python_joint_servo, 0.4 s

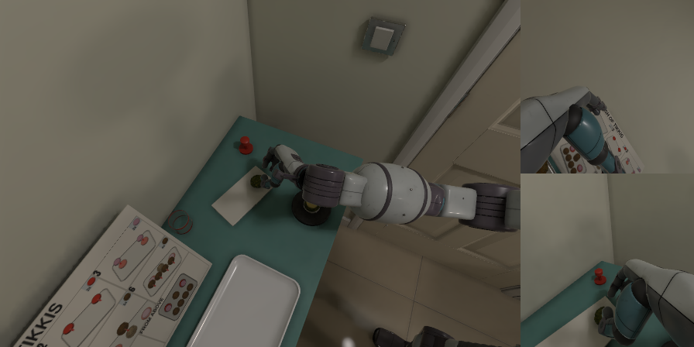R joints 30 21 -25 97 -13 -80 107, 781 -241 75, 57 21 -80, 35 -94 0, 10, tips 24 37 134, 26 80 136, 9 55 93. L joints -4 56 -3 102 38 16 103, 640 442 251, 60 -79 11, -78 -61 -14, 119, tips 21 13 152, 30 -130 154, 6 -130 154. Torso joints 569. Base. Camera 578 120 767, 26 -44 -86, -89 -45 -4
right.servo_j([0.522, 0.364, -0.440, 1.692, -0.218, -1.391, 1.859])
right.gripper.move(0.010)
right.move_thumb(0.024, 0.037, 0.134)
right.move_index(0.026, 0.080, 0.136)
right.move_middle(0.009, 0.055, 0.093)
left.servo_j([-0.073, 0.970, -0.044, 1.784, 0.671, 0.279, 1.791])
left.gripper.move(0.119)
left.move_thumb(0.021, 0.013, 0.152)
left.move_index(0.030, -0.130, 0.154)
left.move_middle(0.006, -0.130, 0.154)
torso.move(0.569)
base.move(0.000, 0.000, 0.000)

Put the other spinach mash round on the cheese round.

right.servo_j([0.516, 0.352, -0.446, 1.625, -0.238, -1.327, 1.881])
right.gripper.move(0.030)
right.move_thumb(0.024, 0.024, 0.135)
right.move_index(0.024, 0.093, 0.136)
left.servo_j([-0.074, 0.971, -0.043, 1.784, 0.671, 0.279, 1.791])
